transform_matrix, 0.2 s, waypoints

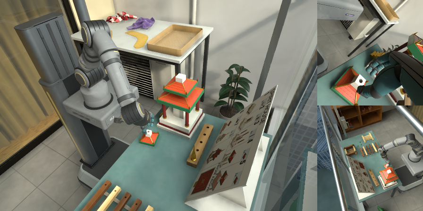R 394 -47 72, 0 0 -100, -21 98 0, 34, tips 13 16 104, 18 63 105, 3 63 105. Camera 784 -498 708, -44 62 -66, 85 52 -8
matrix: -0.978 -0.207 -0.001 0.394 -0.207 0.978 0.000 -0.047 0.001 0.000 -1.000 0.072; gripper: 0.034; thumb: 0.013 0.016 0.104; index: 0.018 0.063 0.105; middle: 0.003 0.063 0.105

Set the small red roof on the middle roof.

matrix: -0.978 -0.207 0.004 0.393 -0.207 0.978 0.003 -0.046 -0.005 0.002 -1.000 0.043; gripper: 0.023; thumb: 0.013 0.021 0.104; index: 0.018 0.056 0.105; middle: 0.003 0.057 0.105
